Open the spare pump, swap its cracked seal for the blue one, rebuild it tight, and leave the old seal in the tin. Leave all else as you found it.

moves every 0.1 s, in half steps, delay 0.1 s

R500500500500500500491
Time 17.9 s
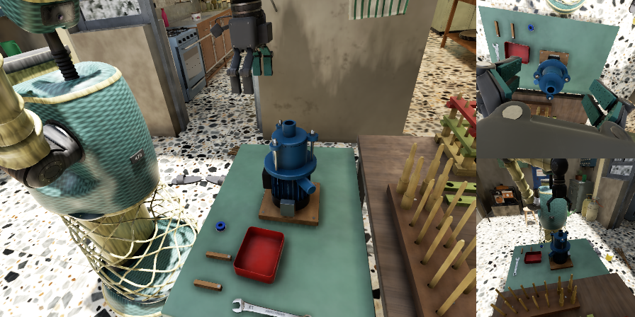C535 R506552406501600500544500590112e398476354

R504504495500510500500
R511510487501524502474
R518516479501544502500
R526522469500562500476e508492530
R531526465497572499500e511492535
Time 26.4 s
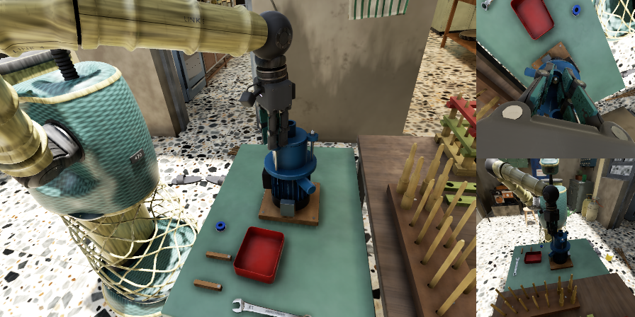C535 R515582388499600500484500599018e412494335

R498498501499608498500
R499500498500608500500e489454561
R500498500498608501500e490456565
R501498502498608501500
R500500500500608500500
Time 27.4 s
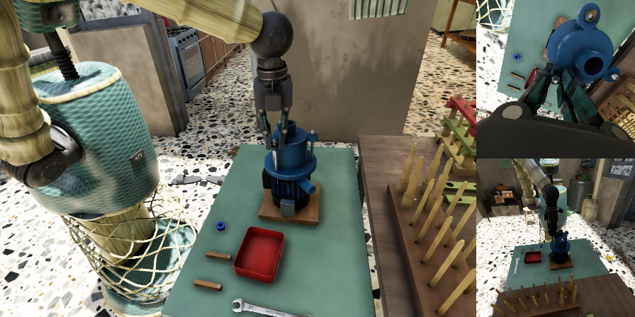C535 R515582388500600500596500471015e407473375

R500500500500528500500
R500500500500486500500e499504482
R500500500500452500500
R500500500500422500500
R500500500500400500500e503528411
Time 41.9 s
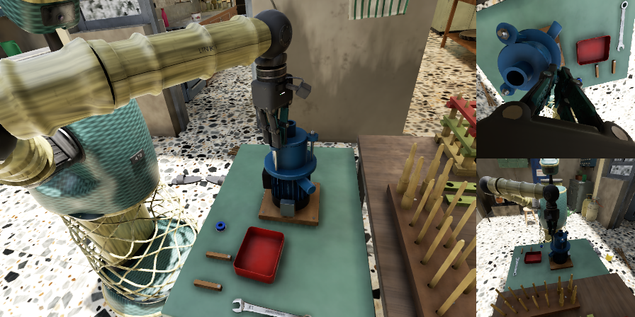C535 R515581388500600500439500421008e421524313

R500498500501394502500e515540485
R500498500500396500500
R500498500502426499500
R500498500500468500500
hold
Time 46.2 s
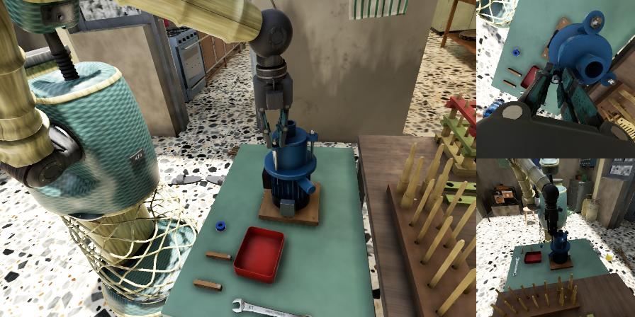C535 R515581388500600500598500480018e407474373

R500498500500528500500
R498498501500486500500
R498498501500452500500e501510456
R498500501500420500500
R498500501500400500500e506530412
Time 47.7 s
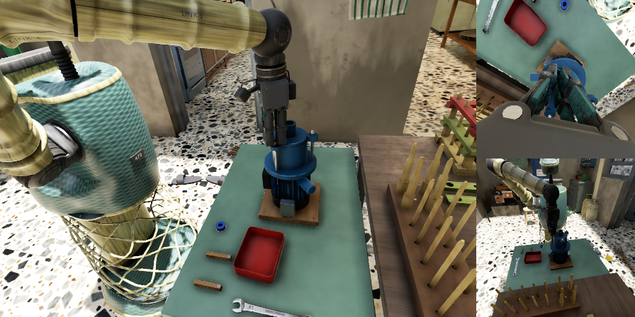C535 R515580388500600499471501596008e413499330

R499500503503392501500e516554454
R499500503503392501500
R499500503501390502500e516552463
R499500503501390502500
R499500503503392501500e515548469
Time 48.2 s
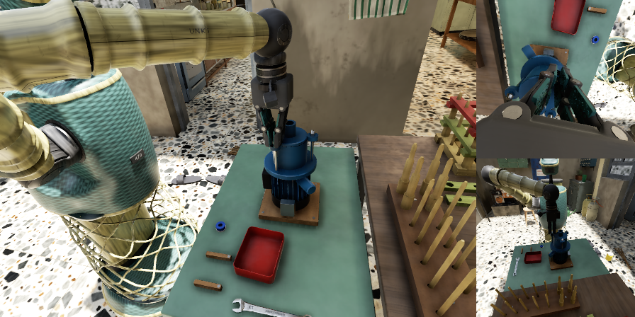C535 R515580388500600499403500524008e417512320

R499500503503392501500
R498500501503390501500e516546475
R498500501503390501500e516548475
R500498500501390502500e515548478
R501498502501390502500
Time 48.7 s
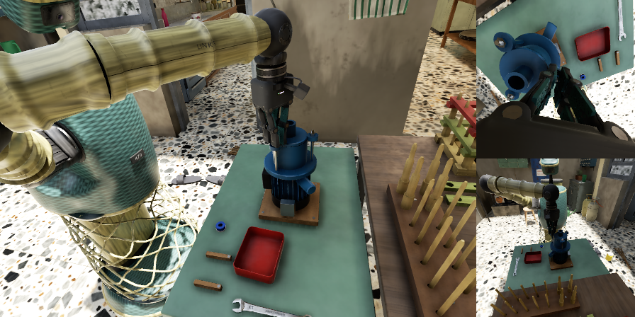C535 R515580388500600499429500429008e421524314

R499498503503392501500e514540483
R498502501502394499500
R500502500500396500500e515538489
R501500502500398500500
R501500502500432500500
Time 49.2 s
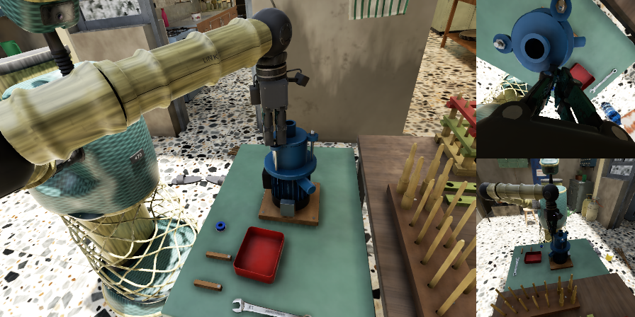C535 R515580388500600500521500402008e424534310

R498498501500472500500
hold
hold
R501474502e500494504
R500448504500502500500e499482510
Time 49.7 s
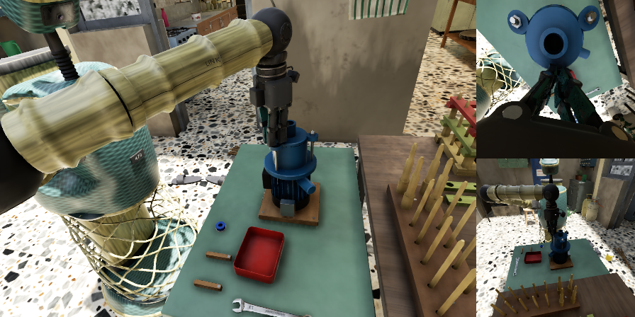C535 R515580388500600500541500409008e424534310

R497444520500512500500e501470518
R493456541500528500500e506464527
R486476574500550500500e514458541
R483492601500570500500e520452553
R480498619498580501500e524444567
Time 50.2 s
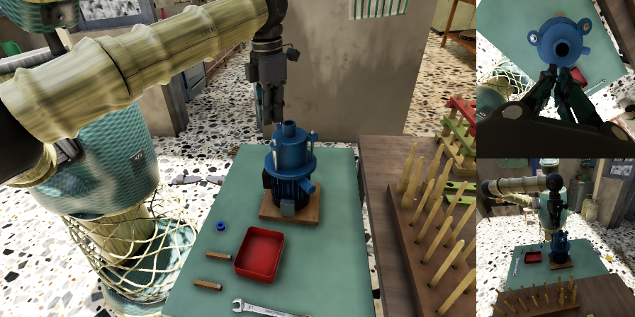C535 R513569400500600500514500401008e427523319

R478498625500584500500e523440574
R476500626500590500500e520438581
R476500626502590499500e516436590
R477504627502592499500e513436596
R478508625500592500500e508438601
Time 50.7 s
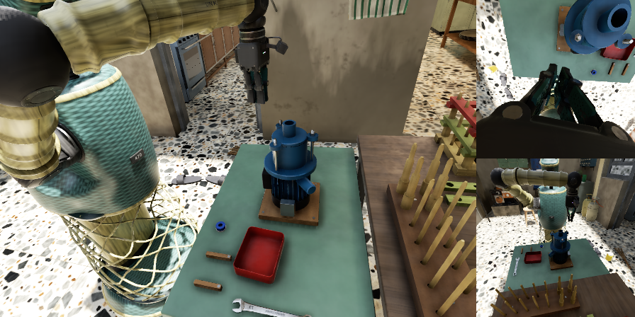C535 R507569434500600500437500422008e432506343

R478522613500594500500e506442600
R481540605502598499500e501446600
R484564587502602499500e499454597
R488588569500604500500e499464592
R491608546500602500500e504474585
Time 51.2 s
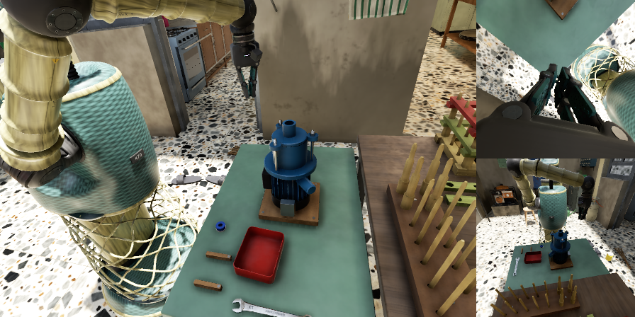C535 R502581462499600499400499502008e433492371

R496622525501598497500e507484578
R498628508501590497500
R498632501502586499500
R500630500500584500500
R499630498499584498500e527518581
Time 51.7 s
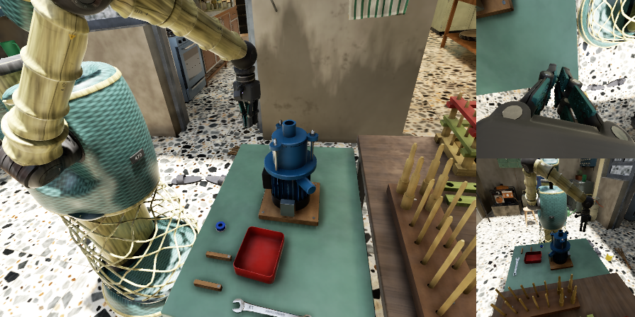C535 R501615467499600500438500578008e436491394

R501616497499564498500e539536545
R498600497500538500500e543546519
R499574498500518500500e538544499
R498548501e528532493
R500526500e515516498
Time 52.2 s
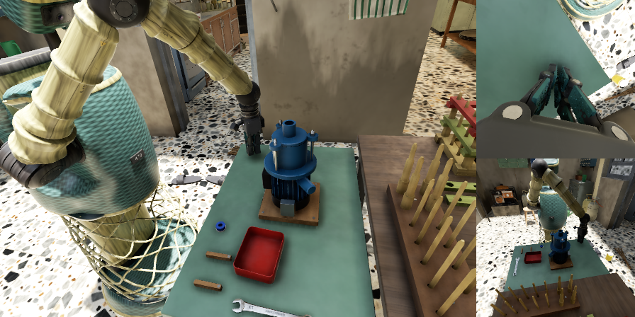C535 R501642467499600500475500597008e446501399

R500512500e505506502
Re503502501
R500506500500500500500
hold
hold
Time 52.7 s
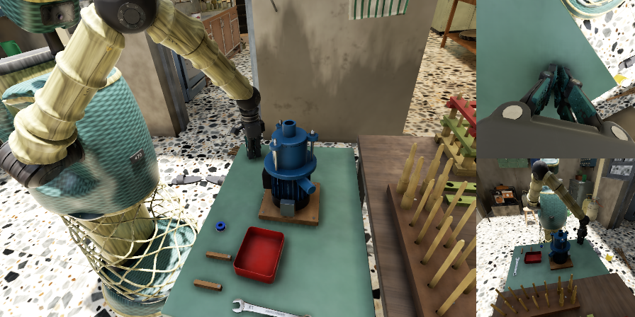C535 R501643467500600500475500597008e447502399

R500500500
hold
hold
hold
R500500500500500500514
hold
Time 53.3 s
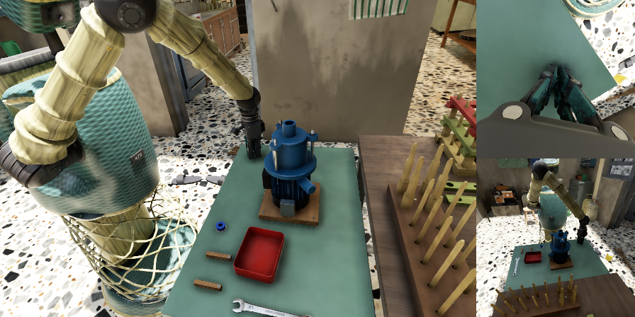C535 R501643467500600500475500597010e447502399

hold
hold
hold
hold
R500474500
R500442500500502500500
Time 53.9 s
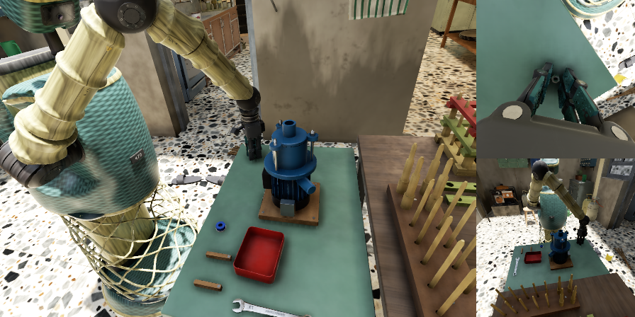C535 R501642467500600500475500597022e446501399

R498406501500516500500
R498384501500532500500e443442488
R501372502500546500500e433436491
R500368500500552500500e429436501
R502368499500554500500e427440509
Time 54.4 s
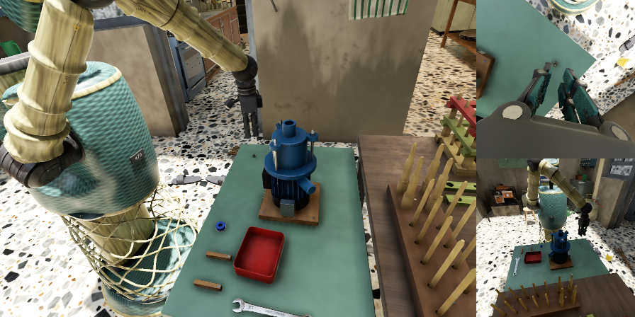C535 R501611466500600500507500600022e430485397

R503370498498556501500e427446513
R510372485498562501500e430450514
R517376470500566500500
R531394444500570500500
R543416421501572502500
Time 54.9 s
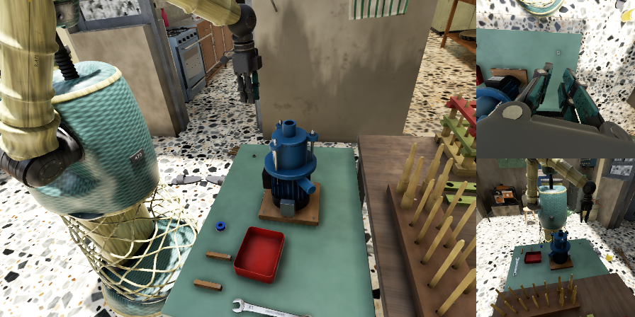C535 R504577460501600500562500579022e411472400

R555448402501568502500e484492495
R562470390498564501500e500500491
R562488385497560499500e512508489
R561496383497556499500
R563502382499554498500
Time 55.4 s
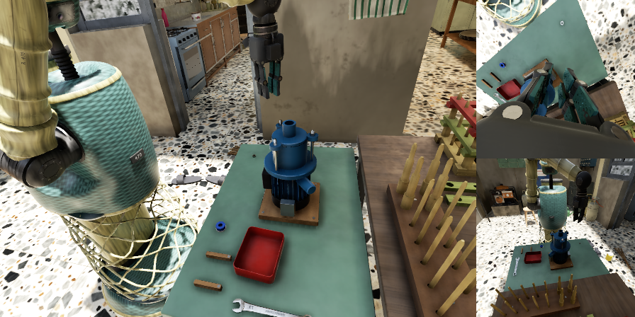C535 R520569431500600500595500530022e412472397

R563504382499554498500
R563504382498554501500e537522484
R559502389498552501500e540526482
R550510405497544499500e536526487
R538520428497532499500
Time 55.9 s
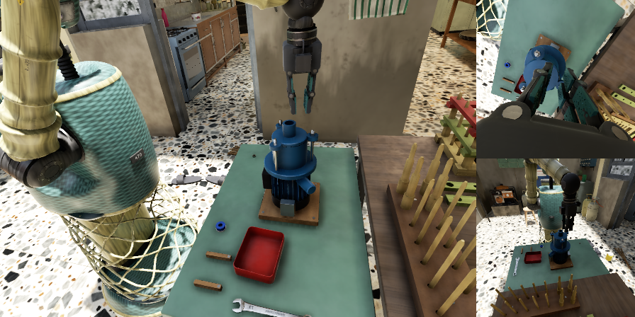C535 R536569401499600501598501483022e421479392

R523538460497520499500
R511556482499510498500
R503554496
R499540498
R500522500
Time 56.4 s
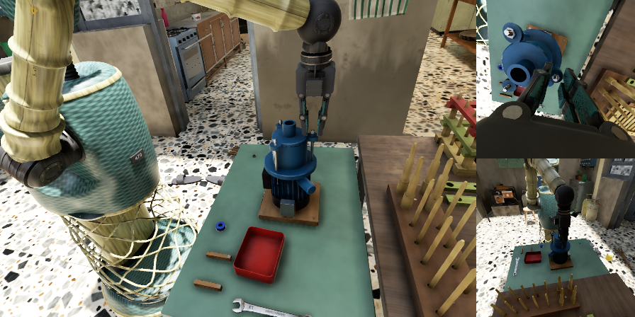C535 R539581395500600500596500473022e426483392

R498512501
hold
hold
hold
R500502500500500500478
R500500500
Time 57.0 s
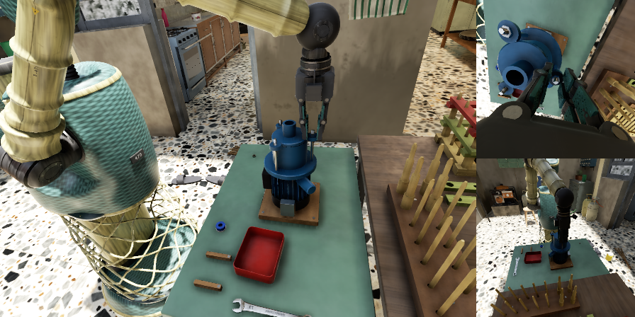C535 R539582395500600500596500473021e427483392

hold
R499498503
hold
hold
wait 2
R499498503500474500500
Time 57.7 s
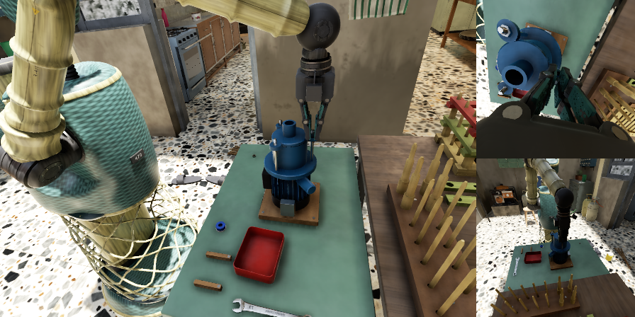C535 R539582395500600500596500473008e427483392

R500498500500446500500e501506456
R500498500500422500500
R500498500501404502500e502514426
R501498502501394502500
R501498502503392501500
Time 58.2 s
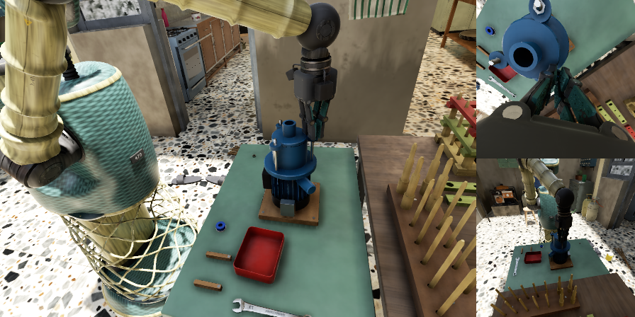C535 R539582394500600499589501546008e427486377

R499498503503394501500e504528422
R499498503503394501500
R499498503503392501500
R499498503503394501500e509538433
R499498503503394501500
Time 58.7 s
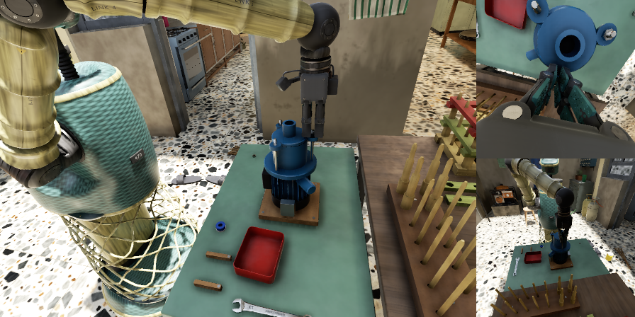C535 R539582394500600499508501600008e429494358

R499498503503394501500
R499498503501392502500e513542445
R499498503501394502500
R499498503503394501500
R499498503503392501500e512544456
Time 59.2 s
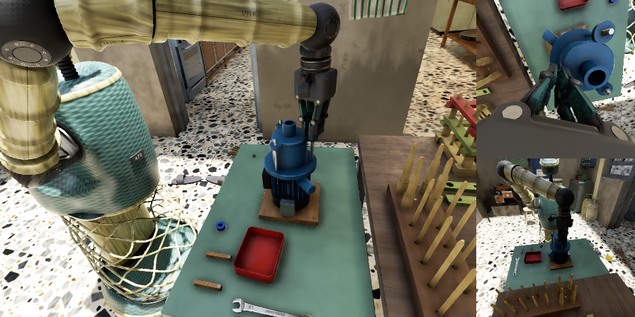C535 R539582394500600499420501560008e431504345

R499498503503392501500
R499498503503394501500e513542463
R499498503501394502500
R499498503501392502500e513542470
R499498503503392501500
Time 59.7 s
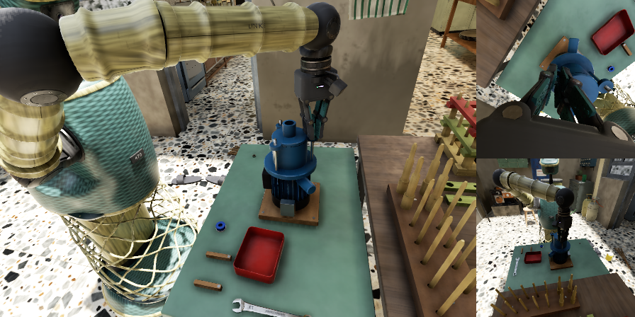C535 R539582394500600499406499465008e435515336

R499498503503392501500e511540475
R499498503503392501500
R499498503503392501500e512538480
R499498503503394501500
R499498503500400500500e512536484
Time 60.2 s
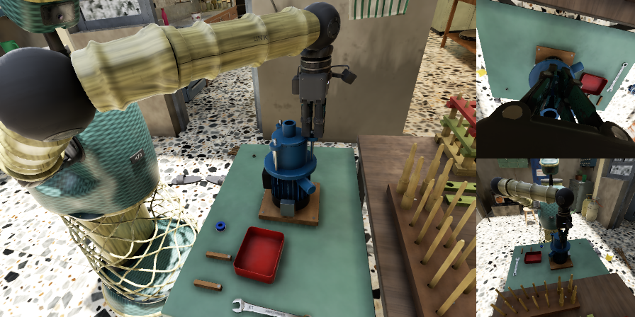C535 R539582394500600500480500402008e437524330

R499498503500436500500
hold
hold
hold
R499498503500506500510
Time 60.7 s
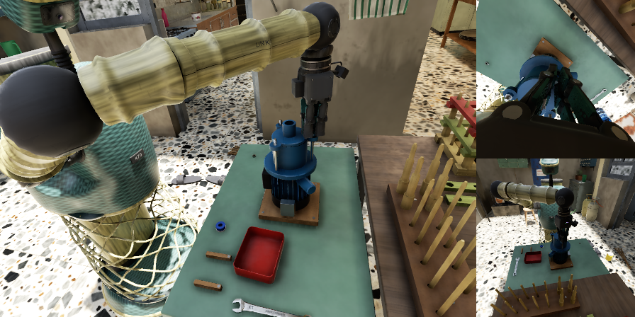C535 R539582394500600499508499400008e438528329

R499498503500516500500
R501498502500534500500
R500500500500554500500
R500500500500578500500e493480508
R499500503500598500500
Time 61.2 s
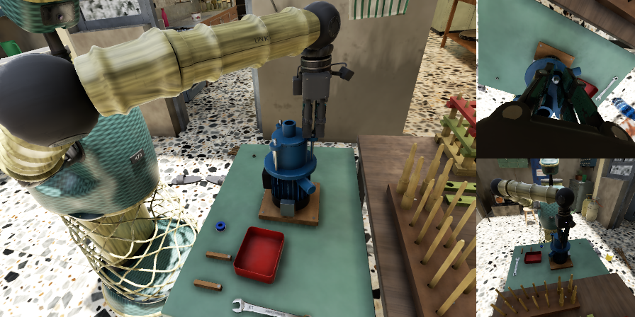C535 R539581395500600499467499406018e437523331

R500500500500606500500e489466518
R500500500499608498500
R500498500499606498500e488464520
R498498501500608500500
R500500500500608500500e490464526
